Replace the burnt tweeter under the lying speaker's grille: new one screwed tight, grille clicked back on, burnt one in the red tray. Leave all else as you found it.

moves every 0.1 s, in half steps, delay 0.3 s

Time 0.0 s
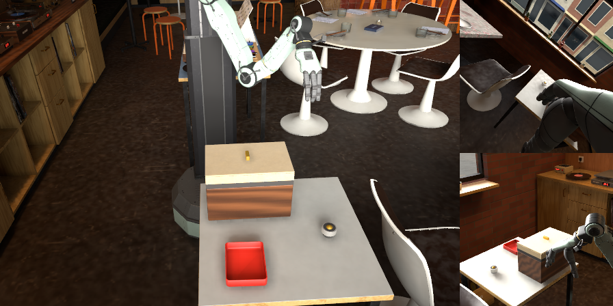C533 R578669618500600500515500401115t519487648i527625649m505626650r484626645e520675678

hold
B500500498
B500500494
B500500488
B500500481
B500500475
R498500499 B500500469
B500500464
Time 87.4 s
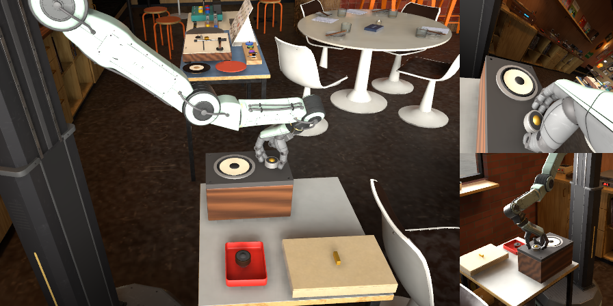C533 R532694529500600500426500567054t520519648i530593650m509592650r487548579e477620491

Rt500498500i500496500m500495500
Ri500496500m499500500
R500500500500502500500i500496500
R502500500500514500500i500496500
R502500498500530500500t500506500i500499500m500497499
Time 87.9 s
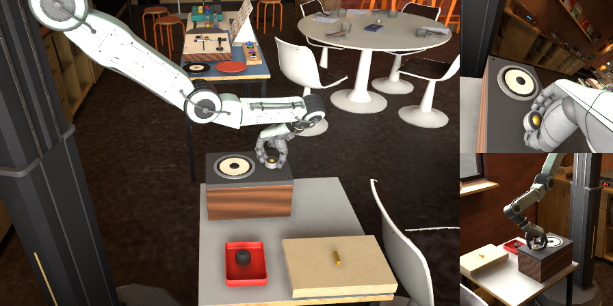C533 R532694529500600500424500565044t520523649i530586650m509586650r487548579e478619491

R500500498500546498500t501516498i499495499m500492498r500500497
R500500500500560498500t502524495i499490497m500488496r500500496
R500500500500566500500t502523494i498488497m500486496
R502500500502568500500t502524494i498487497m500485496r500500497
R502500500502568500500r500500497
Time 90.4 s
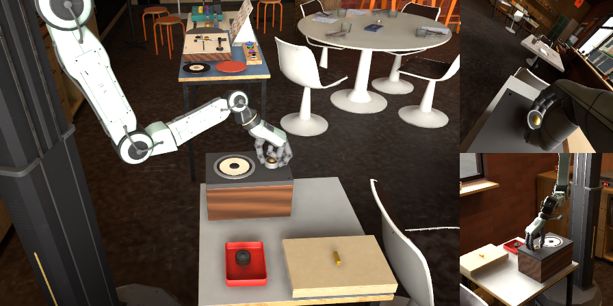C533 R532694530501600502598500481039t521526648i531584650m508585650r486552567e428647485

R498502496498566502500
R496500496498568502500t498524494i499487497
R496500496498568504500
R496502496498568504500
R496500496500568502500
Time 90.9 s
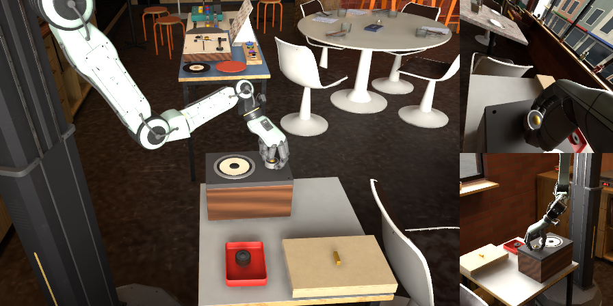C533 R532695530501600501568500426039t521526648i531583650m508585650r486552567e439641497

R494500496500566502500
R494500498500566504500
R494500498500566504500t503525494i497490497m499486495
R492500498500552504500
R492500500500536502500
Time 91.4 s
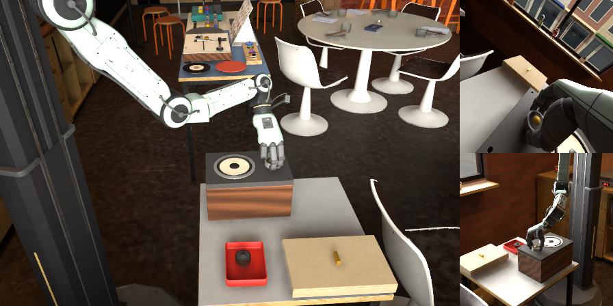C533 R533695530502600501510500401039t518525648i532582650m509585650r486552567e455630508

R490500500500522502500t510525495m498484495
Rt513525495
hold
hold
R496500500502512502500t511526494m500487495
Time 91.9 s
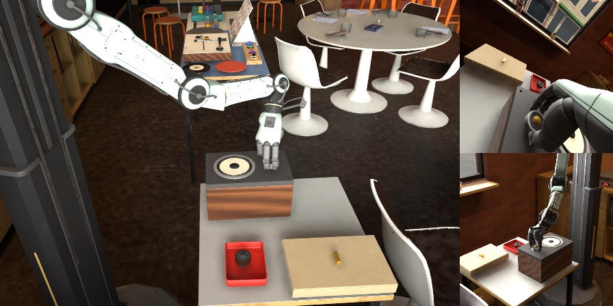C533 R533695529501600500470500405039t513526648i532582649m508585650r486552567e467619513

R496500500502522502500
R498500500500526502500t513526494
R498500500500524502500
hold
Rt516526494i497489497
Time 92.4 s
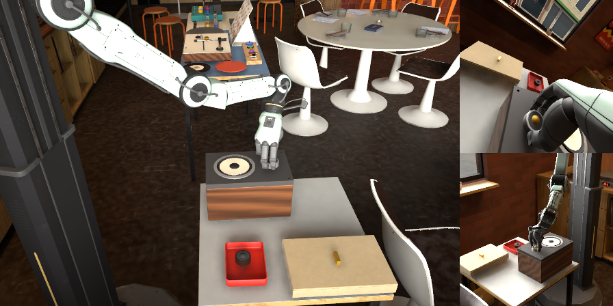C533 R532695529501600500462501407038t514525648i532582649m508584650r486552567e469617513

R498500500500506500500
Rt517526493i497488497
hold
Rt511520496i498490498m499492497
R504498496t503506499i499496499m500497499
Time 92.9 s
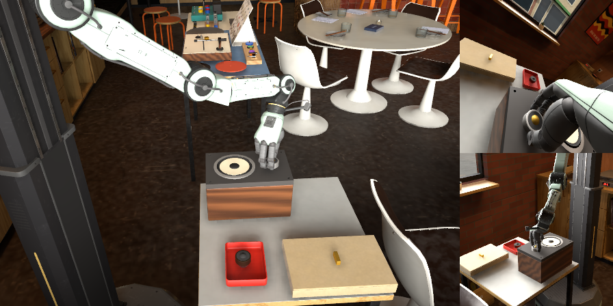C533 R532695530500600500454500411038t515525648i532583650m508582649r486552567e472614514

Rt500499500i500500499m500501500
R504496498i500501500
R504496498500500500500t501500500m500501500
R504492498500488500500t501500500i500501500m500501500
R502488498500474500500t501498500i500503500m500503500
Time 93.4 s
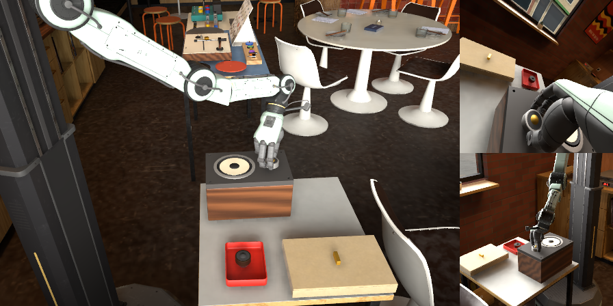C533 R531695530500600500453500412040t515524648i532584649m508582649r486552567e473614514

R500484500500456500500t501497500i500504500m500504500
R498482500500444500500t500497500
R500474498500442498500t501499500m500503500r500498504
R502464494500444498500t502501500i499501500r500499506
R515468468500448500500t503502500r500499506
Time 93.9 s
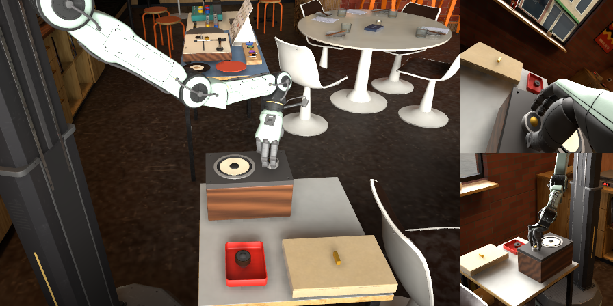C533 R532692529500600500471500404047t516521648i532588650m508587649r486552567e467620513

R532484431500456500500m500501500r501499506
R545494407500458500500r501498505
R549500401500452498500r500498505
R551500399498446498500r500499503
R549500399498446498500
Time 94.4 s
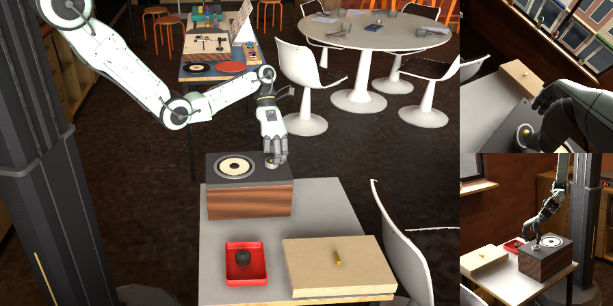C533 R536685522500600501520501402049t518521648i531590650m508590649r486550575e454633503

R549500401500446498500
R549502401500446498500
R549502401500446498500
R549502403500446496500
R547500405500448496500
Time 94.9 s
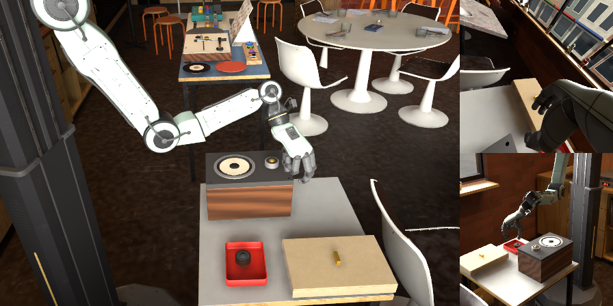C533 R549685495499600500564501423049t519522648i531590650m508590649r487548579e447641486

R546500409500452498500
R544504413502454498500
R544518413502454498500
R542532417500456498500
R534556431500462498500
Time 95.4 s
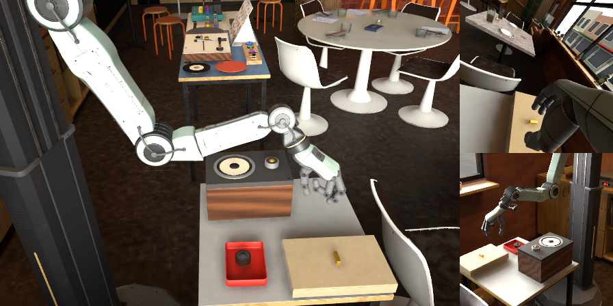C533 R562685469499600500593501463049t519522648i531590650m508590649r487548579e448641473

R529576445502470498500
R519586465502482498500
R510588482500492498500
R502574494500496498500
R500550500
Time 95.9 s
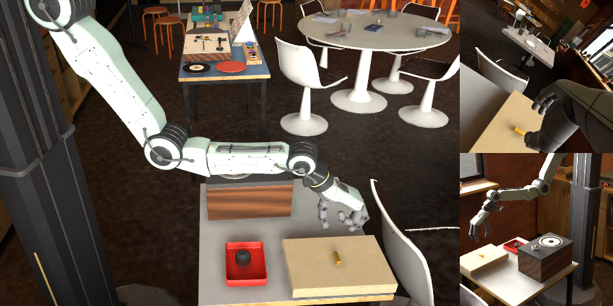C533 R572697449499600500600501500049t519522648i531590650m508590649r487548579e458636461

R500526500
hold
hold
hold
R500508502
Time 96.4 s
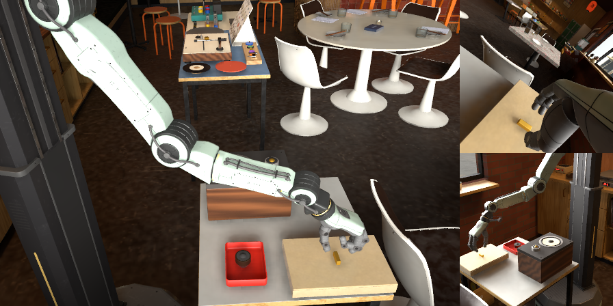C533 R573713446500600500600500505049t519522648i531590650m508590649r487548579e463632459

R500518502t501504500i500496500m500496500
R500522500
R500520500t501504500i500496500m500496500
R500520500t500503500i500496500m500496500
R500520502t500503500i500496500m500496500
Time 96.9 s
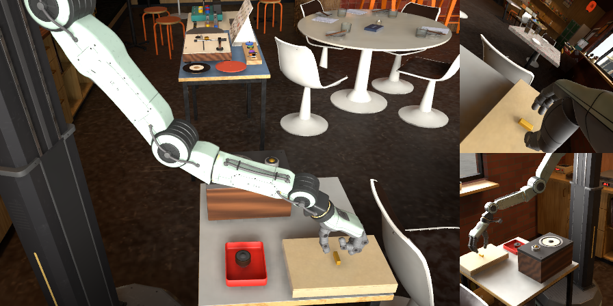C533 R573715447500600500600500504048t519522648i531589650m508589649r487548579e463632459

R500520502t500503500i500496500m500496500
R500520500t500503500i500496500m500496500
R500520500t500503500i500496500m500496500
R502518500t500503500i500496500m500496500
R500510502t500503500i500496500m500496500
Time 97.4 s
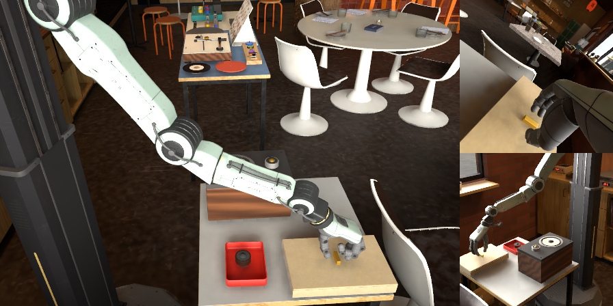C533 R573721447500600500600500504035t519528648i531582650m508582649r487548579e466630458

Rt500504500i500496500m500496500
R498506500t500504500i500496500m500496500
Rt500505500i500496500m500496500
Ri500496500m500496500
Rt500506500i500496500m500496500
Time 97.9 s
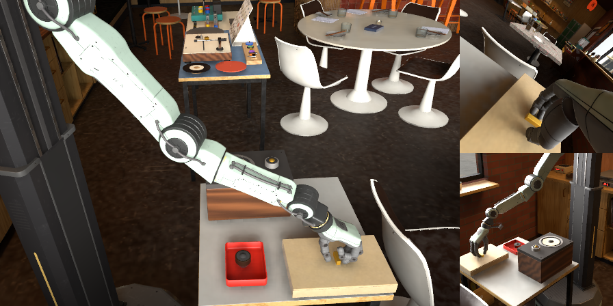C533 R573724447500600500600500504026t519530648i531576650m508576649r487548579e469628458

Rt500507499i500496500m500496500
Rt500508499i500501500m500501500
Rt500508500i500501500
Rt500507500
Rt500508499
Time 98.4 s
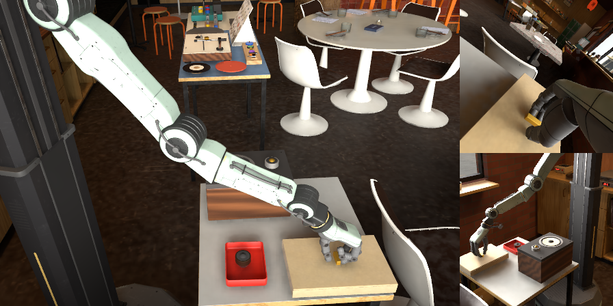C533 R573723447500600500600500504020t520532649i531571650m508571650r487548579e469628458

Rt500510499
hold
R500506502t500509499
R500492502t500510499
R500472500t500508499
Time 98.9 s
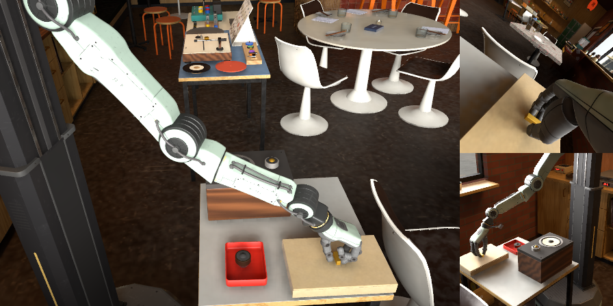C533 R573723447500600500600500504016t519537650i531572650m508573650r487548579e469628458

R502444498t500505498i499496499m500498499
R502422498t501511496i499493498m500495498r500500497
R500410498t501510496i499492498m500493498r500500496
R500398498t500497501i500500501m500501501r500500501
R502390498t499497502i500499501m500499502
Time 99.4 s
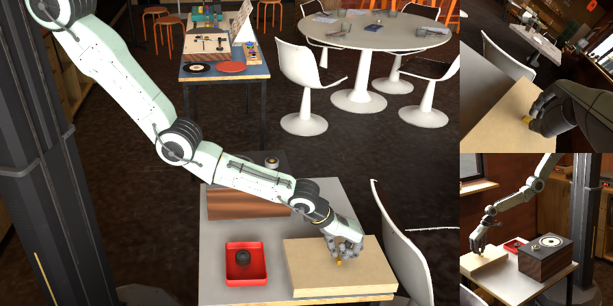C533 R574717447500600500600500504005t519548649i531571650m508572650r487548579e464631459

R502390498i500497500m500498501
R492396512i500495500m500496500
R475404533i500496500m500495500
R456432557m500496500
R442466578t501507498i499496499m500497499r500500499
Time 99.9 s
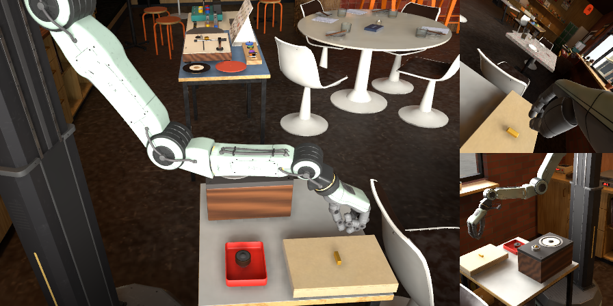C533 R574689446501600500600499504000t519550648i530566650m508568650r487548580e460634460

R434490588t502516494i498492497m499494496r500500496
R432500590t502517494
R430502590t501507498i500496499m500498499r500500496
R430502592t501502500i500499500m501501501r500500497
R430502592i500499499m501500500r500500497
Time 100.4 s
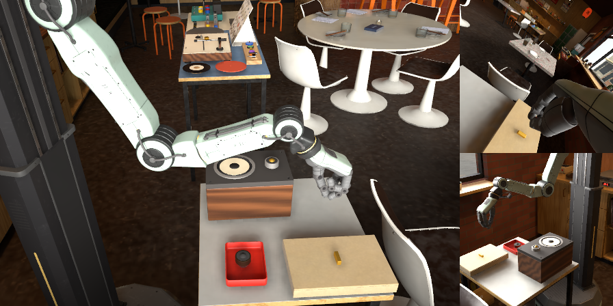C533 R562674462501600500600499504000t519552648i530562650m508563649r487549578e449641467

R430502592i499498499r500501497
R432502590t500502499r500501499
R432502590t500503499r500501501
R432500588502498502500
R432500588
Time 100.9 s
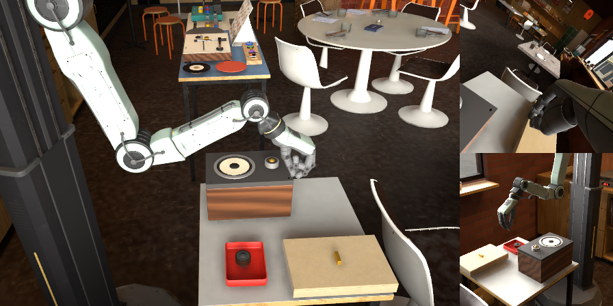C533 R543674487501600500600499504000t519552648i531563650m508564649r487549573e432647474

R432500590
R432502590
R436506584
R442514576
R459524553
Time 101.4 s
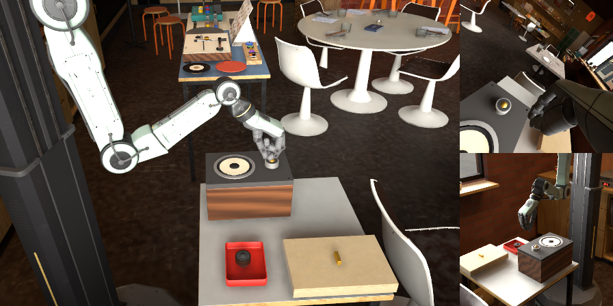C533 R524674511501600500600499505000t519552648i531563650m508564649r487550573e419649477

R481532527
R496526508
hold
hold
hold
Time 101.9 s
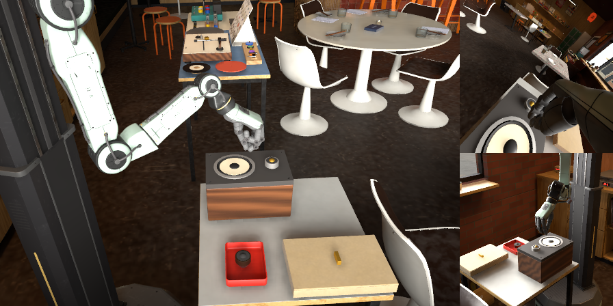C533 R511679528500600500600500505000t519552648i531563650m508564649r487550573e414650476

hold
hold
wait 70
R510500486t501502499i500498499
R523500467t500494500i500506500m500506500r500499502
R540500445t500482501i501514501m500516501r500499505
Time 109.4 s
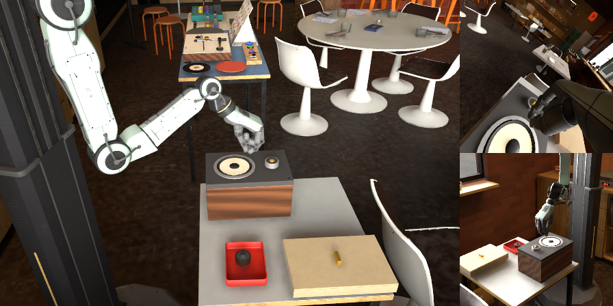C533 R511680528500600501600500505000t519552648i531563650m508564649r487550573e413650476

R556500426t500476501i502520501m500520501r500499506
R566500416i500517500m500515500
R570500410i499510499
R570500410
R568500410
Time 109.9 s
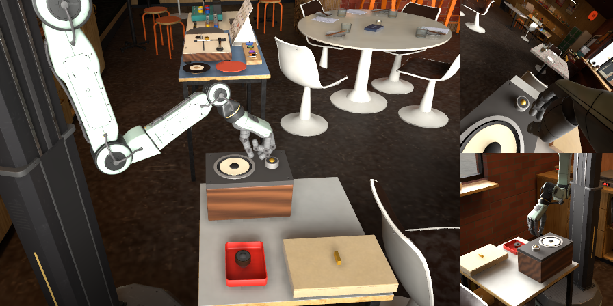C533 R519680517500600501600500505022t519536649i532576651m509578650r487549578e416649476

R568498410498500498500
R570498408
R570500408
R570500410
R570500410
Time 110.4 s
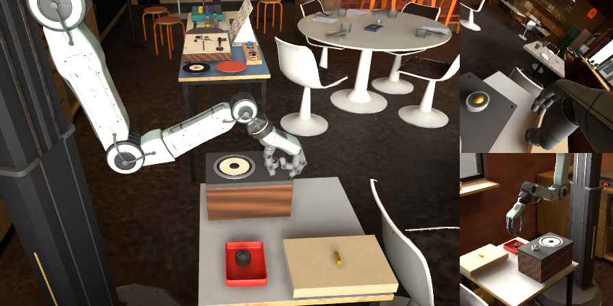C533 R538680493500600501600500505040t519527649i531586650m509586650r487549580e427648475

R568500410
R568500410
R568502410
R564522416
R556546428
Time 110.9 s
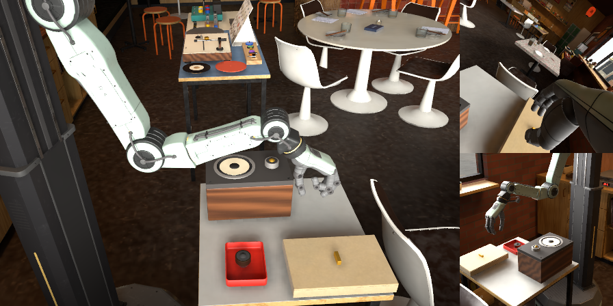C533 R557680468499600501600501505040t519527649i531586650m509586650r487549580e445643468

R535576455
R515600482
R502608498
R498598504
R498574504
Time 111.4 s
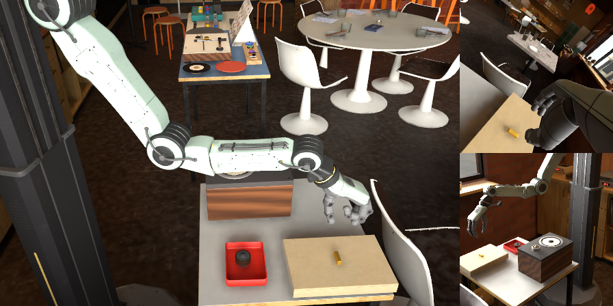C533 R573690447499600501600501505040t519527649i531586650m509586650r487549580e460634460

R500548504
R500522504
hold
hold
R498502502
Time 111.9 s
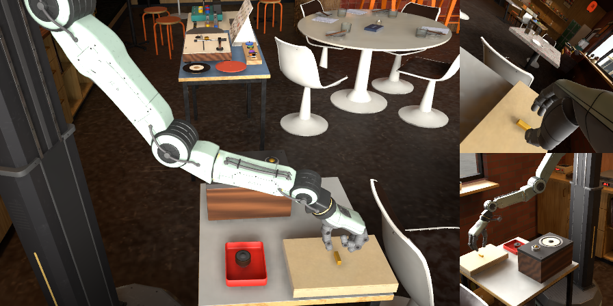C533 R574712446500600501600500505040t519527649i531586650m509586650r487549580e463632459

R498504500t500504499i500498500m500499500
R500514500t500507499i500495500m500495500
R502526500t500506500
R502534502i500495500m500495500
R502538502t500503500i500495500m500495500
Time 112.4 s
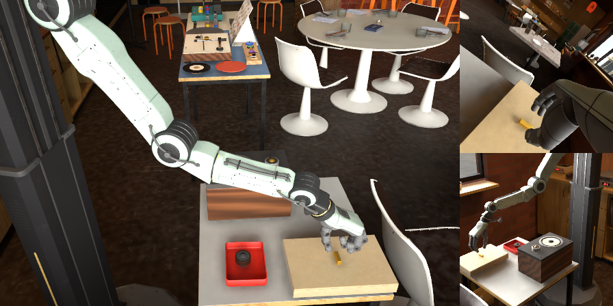C533 R573713447500600500600500505039t519527649i531585650m509586650r487549580e463632459

R500536502t500504500i500495500m500495500
R500528500t500504500i500495500m500495500
R500514500t500504500i500495500m500495500
R498508500t500505500i500495500m500495500
Rt500505500i500495500m500495500
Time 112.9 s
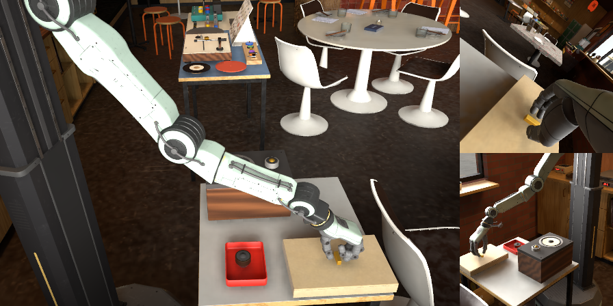C533 R574722447500600500600500505023t520535649i531577650m509577650r487549580e468629458

Rt500505500i500499500m499500500
Rt500507500m500501500
Rt500508499
Rt500509499
Rt500509499
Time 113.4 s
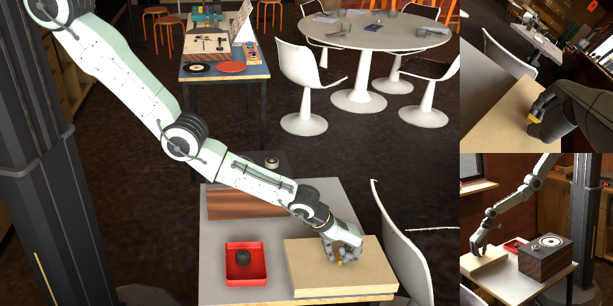C533 R574723447500600500600500505015t520537650i531572651m508572650r487549580e470627457

hold
Rt500507498i499497499m500498499
Rt500514496i499493498m499494498r500500498
Rt501521492i498488496m499490496r500500496
Rt502524491i498486496m499488495
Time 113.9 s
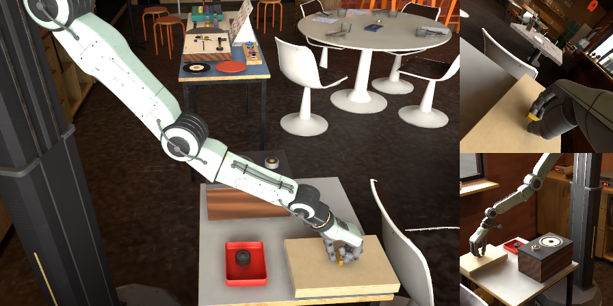C533 R574723447500600500600500505014t520541650i531574651m509575651r487549580e470627457

Ri498487496r500500496
R496506500t503522491r500500497
R496498500r500500497
R496486500r500501497
R498472500
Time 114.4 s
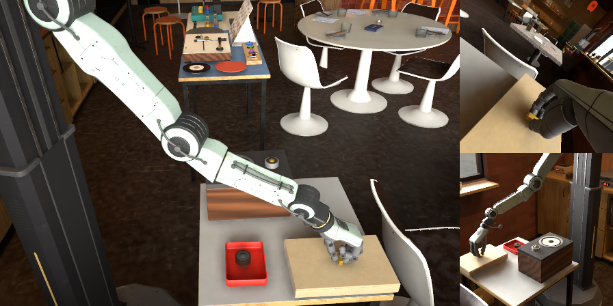C533 R574723447500600500600500505006t519547649i531572650m508572650r487549576e470627458

R500466500r500501497
R500468500
R500476500r500501497
R500486500
hold
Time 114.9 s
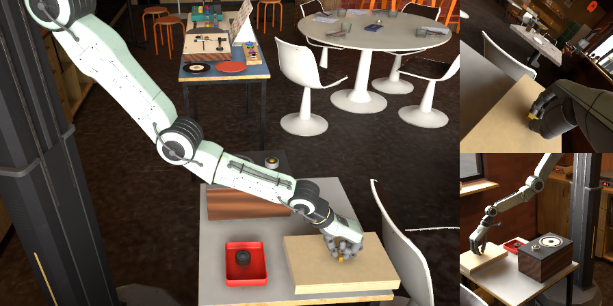C533 R574719447500600500600500505006t520547649i531572650m508572650r487550571e466630458

Rr500501499
hold
R502496500
R502484500
R502466500
